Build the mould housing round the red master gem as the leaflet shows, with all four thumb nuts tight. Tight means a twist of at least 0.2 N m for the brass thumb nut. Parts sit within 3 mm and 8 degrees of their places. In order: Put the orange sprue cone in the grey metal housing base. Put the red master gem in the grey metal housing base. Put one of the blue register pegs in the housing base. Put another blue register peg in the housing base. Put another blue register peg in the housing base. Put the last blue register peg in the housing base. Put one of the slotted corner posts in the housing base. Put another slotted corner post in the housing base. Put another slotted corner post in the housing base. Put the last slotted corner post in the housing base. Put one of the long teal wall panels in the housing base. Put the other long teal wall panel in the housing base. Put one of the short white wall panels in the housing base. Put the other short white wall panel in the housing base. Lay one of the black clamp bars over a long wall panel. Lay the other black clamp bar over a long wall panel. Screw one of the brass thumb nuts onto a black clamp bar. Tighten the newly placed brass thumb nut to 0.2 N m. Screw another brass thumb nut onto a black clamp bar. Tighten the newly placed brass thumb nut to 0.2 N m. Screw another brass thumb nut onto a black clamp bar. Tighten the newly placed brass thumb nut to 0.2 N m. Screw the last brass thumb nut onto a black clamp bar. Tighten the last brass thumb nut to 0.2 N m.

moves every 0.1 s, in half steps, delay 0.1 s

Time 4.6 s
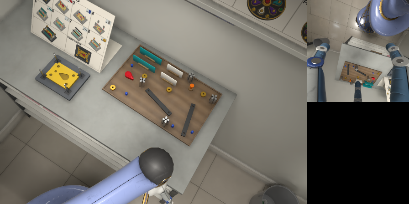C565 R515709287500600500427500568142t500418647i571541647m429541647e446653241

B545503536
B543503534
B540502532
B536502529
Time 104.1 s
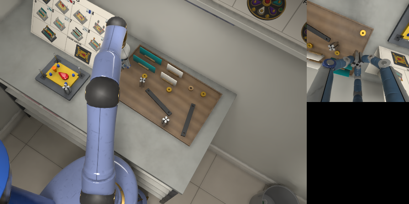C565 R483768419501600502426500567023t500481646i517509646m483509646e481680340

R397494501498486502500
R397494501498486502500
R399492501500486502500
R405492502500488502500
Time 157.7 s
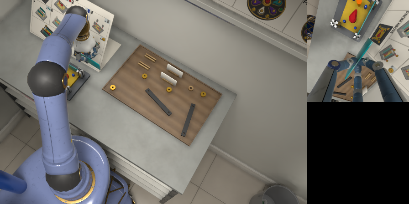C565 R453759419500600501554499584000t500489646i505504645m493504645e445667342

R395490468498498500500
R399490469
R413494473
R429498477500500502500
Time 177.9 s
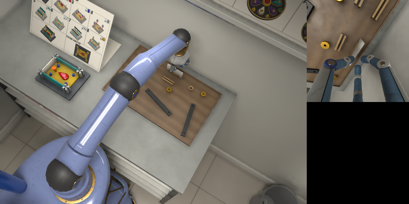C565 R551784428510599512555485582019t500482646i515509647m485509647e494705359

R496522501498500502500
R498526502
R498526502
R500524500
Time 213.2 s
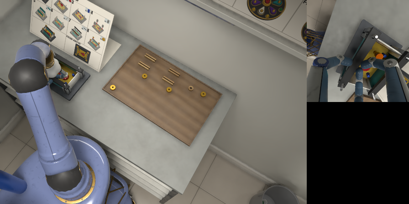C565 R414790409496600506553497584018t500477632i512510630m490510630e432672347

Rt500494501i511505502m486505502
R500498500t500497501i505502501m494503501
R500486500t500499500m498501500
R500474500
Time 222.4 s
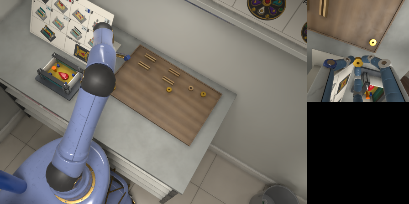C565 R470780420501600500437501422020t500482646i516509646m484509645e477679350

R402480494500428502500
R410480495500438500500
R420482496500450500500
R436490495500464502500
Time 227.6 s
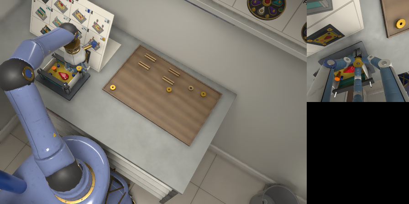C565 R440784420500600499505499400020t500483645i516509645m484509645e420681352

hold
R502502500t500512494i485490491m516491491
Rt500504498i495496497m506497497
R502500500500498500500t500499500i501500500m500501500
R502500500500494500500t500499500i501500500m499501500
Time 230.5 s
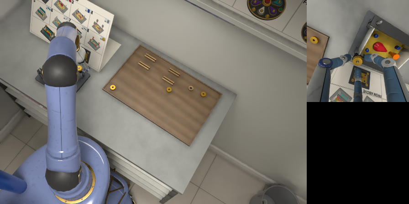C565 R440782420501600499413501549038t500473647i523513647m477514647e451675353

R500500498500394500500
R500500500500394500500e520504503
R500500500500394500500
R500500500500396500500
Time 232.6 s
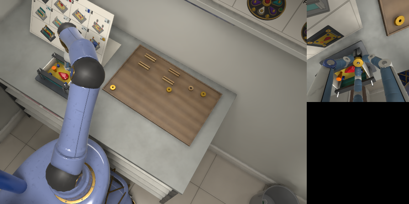C565 R440784420500600498497498400024t500481647i518510647m483510646e468681356

R500498500500602498500i479489488
R500498498500606500500
R500498498500606500500t500516492i477489487m521487487
R500498500500606498500t500517491i477489486m521486486
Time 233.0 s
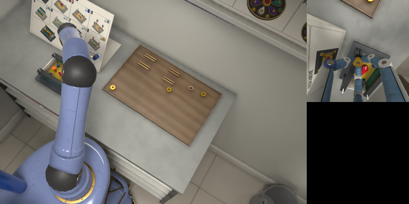C565 R440784420500600499430499429020t500482645i517508646m485509645e462678355

R500498500500604498500m522486486
R500498500500604500500
R500498498500604500500
R500498498498606500500
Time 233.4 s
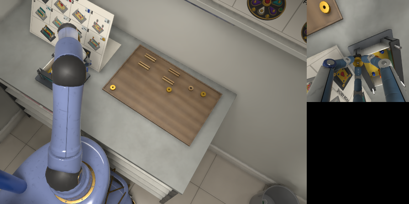C565 R441784420500600499400500501020t500482645i517508645m485509645e456677354

R500498500498604500500
R500498500500604498500
R498498500500604498500
R498498500500604500500
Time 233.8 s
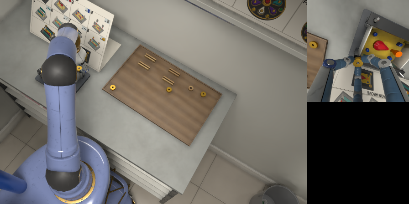C565 R441784420500600499432501573020t500482645i517508645m485509645e450676354

R498498500500604500500i478490487m521487486
R498498500500604500500
R498498500500606498500
R500498500500604498500
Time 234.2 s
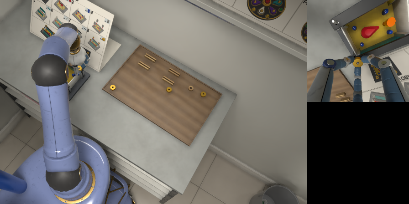C565 R441784419500600499505501600020t500482645i516509645m485508645e444675353

R500500500500604500500e466504497
R500500500500604500500
R500498500500604498500
R500498500500604498500
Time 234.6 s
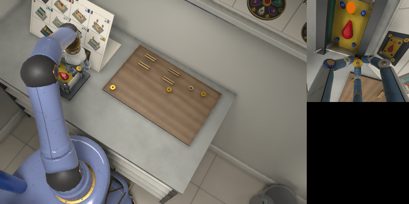C565 R441784419500600499576501565020t500482645i516509645m485508645e437676353

R500500500500604498500
R500500500502604500500
R500500500502604500500
R500500500500606498500
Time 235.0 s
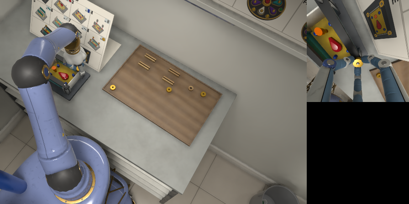C565 R440784419500600499600500491020t500482645i516509645m484508645e431677352

R500498502500604498500i479488487m523487485
R500500500500604498500
R502500500500604500500
R502500500500604500500
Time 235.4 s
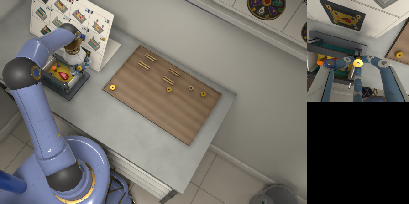C565 R440784419500600499570499428020t500482645i516509645m485509645e424679352

R502500500500606498500
R502500500500598498500
R502500500500560498500
hold
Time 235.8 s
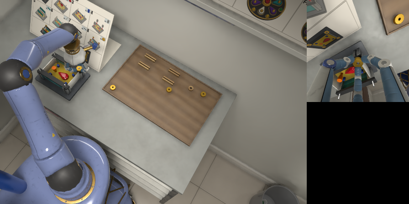C565 R440784419500600499497499400020t500482645i516509645m485509645e418682352

R502498500500502500500
hold
Rt500513494i483491491m518490490
Rt500504498i494497497m506496497
Rt500499500i501500500m499500500
R502498500500492500500t500499500i501500500m499500500
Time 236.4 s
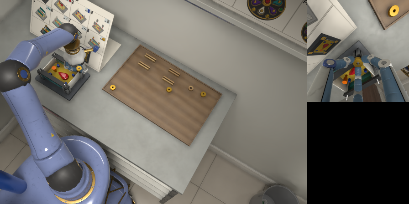C565 R440784419500600499480499402021t500482645i517509646m485509646e417683352

R502496500500484500500t500498500i501501500m499500500
R500492498500470500500t500498500i502501500m499501500
R500490498500454500500t500495500i504502500m497503500
R500494498500428500500i504503500m496503499
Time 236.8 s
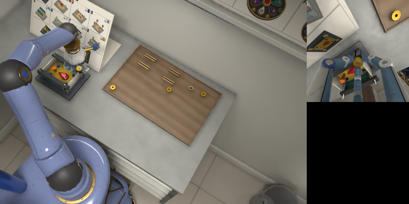C565 R440783420500600499488499401025t500480646i518510646m482510646e418682352

R500498500500404500500t500496500m496502500
R500498500498394502500t500497501i502502501
R500498500498392502500m498501501e524490502
R500500500500394502500
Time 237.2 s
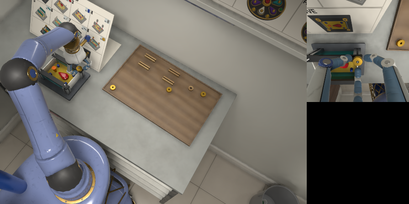C565 R441782419500600499556499417035t500474646i522513646m478513646e424679352

R500500500500394500500
R502498500500394500500
R500498500500394502500
R500500498500394502500
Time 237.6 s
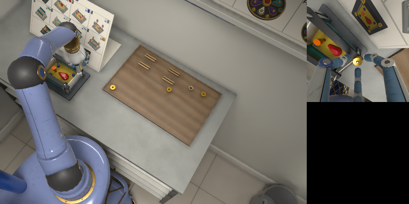C565 R441782419501600499599499485037t500473647i523513647m477513647e430677352

R500500500500394502500
R500500500500394502500
R500500500500394502500
R500498500500394500500
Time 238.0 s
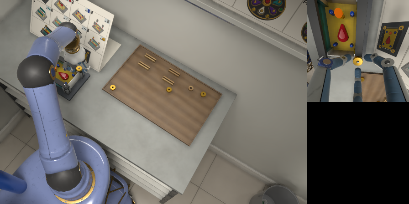C565 R440782419500600499579500562038t500473647i523513647m477513647e437675352

R500498500500394500500
R500500500500392502500
R500500500500392502500
R500498500500394500500
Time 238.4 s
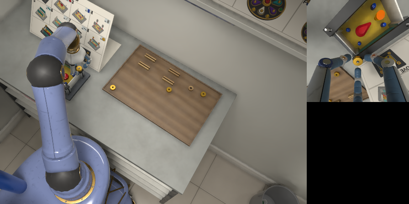C565 R440782419501600499519501598038t500473647i523513647m477513647e443675352

R500498498500394500500
R500500498498394500500
R500500500498394500500
R500500502500392502500e522504503
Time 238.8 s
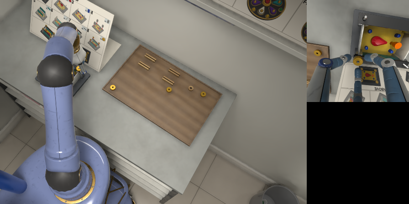C565 R441782419501600499433501574038t500473647i523513647m477513647e449675353

R500500500500394502500
R498500498500394500500
R500500500500392500500
R500500500500394502500
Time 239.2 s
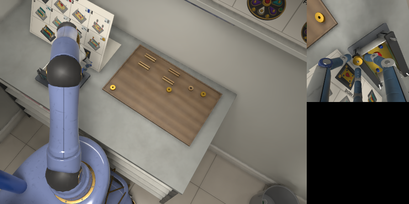C565 R440782419501600499400501501038t500473647i523513647m477513647e455676353

R500500500500394502500
R500500500500394502500
R500500500500394500500
R500498498502394500500
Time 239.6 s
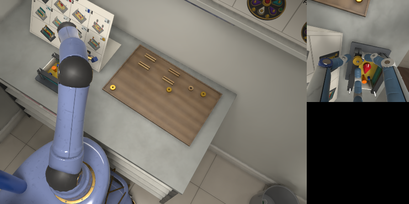C565 R440782419500600499424499435038t500473647i523513647m477513647e462678354

R500498498502402502500
R500500500500440502500
R500500500500480500500
R500500500
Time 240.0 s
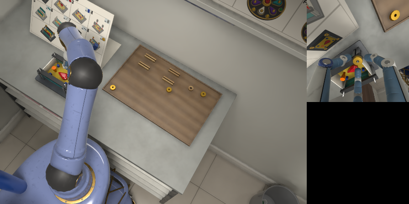C565 R441782419500600499491499400038t500473647i523513647m477513647e467680355

hold
Rt500503500i497498500m502499500
R500502500t500505500i495497500m504497500
R500506498t500505500i495497500
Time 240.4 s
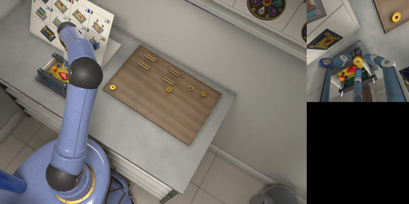C565 R441782419500600499492499400037t500474647i523513647m477513647e467680355

R500506500500502500500t500505500i495497500m504497500
R500506500500506500500t500505500m505498500
R500504500500518500500t500507497i490494495m509495496
R500500500500536500500t500512494i483490490m516491491
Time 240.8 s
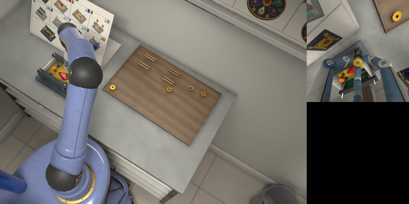C565 R441784419500600499490499400024t500480647i517510647m482510647e467680355

R500500500500566500500t500508496i488493493m510494494
R500498500500594500500i488494494m509494495
R500498500500606498500t500511495i484492492m513491493
R500498500500608498500t500514493i481491489m516489490
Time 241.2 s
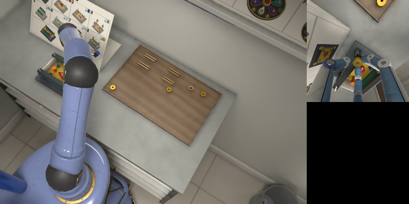C565 R441784419500600499445499417021t500481646i516508646m484510646e463679355

R500498500500608500500t500515493i479489488m518488489
R500498500500608500500
R500498500498608500500
R500498500498608500500
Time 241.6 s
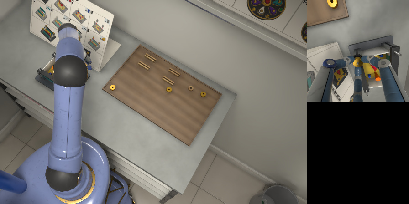C565 R441784419500600499403500475020t500482646i516509646m484509645e457677354

R502498500500608498500
R502498500500608498500
R502498500500610500500
R502498500500608500500t500514493i480490488m517489490
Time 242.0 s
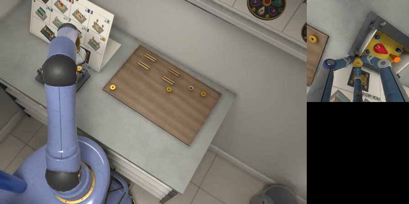C565 R440784419500600499422501563020t500482646i516509646m484509645e450676354

R502498500500608498500
R500498500500608498500e462500496
R500498500500608500500i481491489m515489491
R502498500500608500500
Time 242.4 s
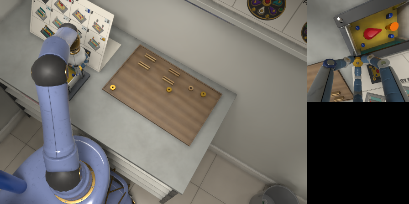C565 R440784419500600499494501600020t500482646i516508646m484509645e443675353

R502498500500608498500
R502498498500610498500
R502498498500608498500
R502498498500608498500
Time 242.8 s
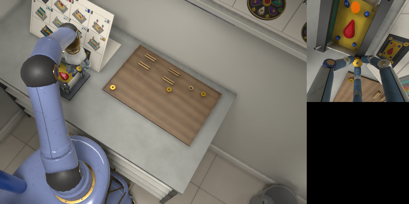C565 R440784419500600499571501571020t500482646i516509646m484509645e437676353

R502498498500610500500
R502498498500608500500
R500498500500608498500
R500498500500608498500i481490489m517490490
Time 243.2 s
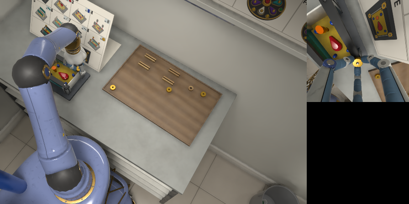C565 R441784419500600499600500496020t500481646i515509646m484508645e431677352

R502498498500608498500
R502498498500608498500
R500498500500608498500
R500498500500608498500e462516498
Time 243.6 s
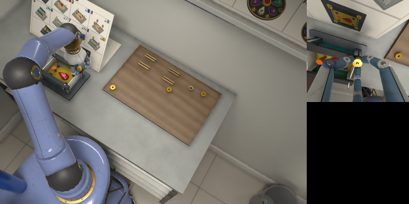C565 R441784419500600499564499423020t500481646i515509646m483508646e424679352

R502498500500608498500
R500498500500602500500
R502498500500562500500
R502498500500520498500
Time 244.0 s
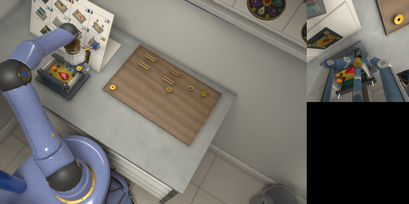C565 R440784419500600499488499401020t500482646i515509646m483509646e417683352

hold
R500498500500500500500
hold
Rt500511495i486491492m514492492
Rt500504499i495497498m505497498
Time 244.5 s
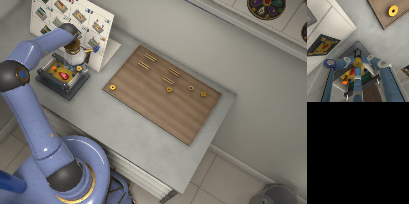C565 R440784419500600499479499402020t500482646i515509646m483509646e416683352

R502498500500498500500t500499500i500501500m499500500
R502496500500494500500t500499500i501501500m499500500
R500496500500486500500t500498500i501501500m499501500
R498494498500470500500t500498499i502500499m499501499
R500492498500454500500t500495500i506502500m496502500
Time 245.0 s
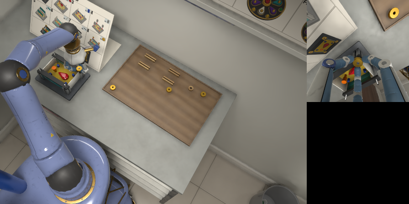C565 R441783420500600499484499401025t500480646i517511647m481510646e417683352

R500494500500428500500t500495500m496503500
R500498500500406502500t500496501
R500498500500396502500i502501500
R500498500500396500500t500498501i501501500
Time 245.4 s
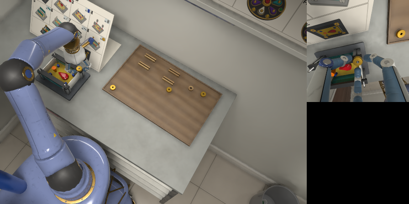C565 R440782419501600499527499404034t500475646i522512647m478512646e421680352

R500498500500396500500t500499500
R500500500500394502500
R500500500500394502500
R500498500500396500500
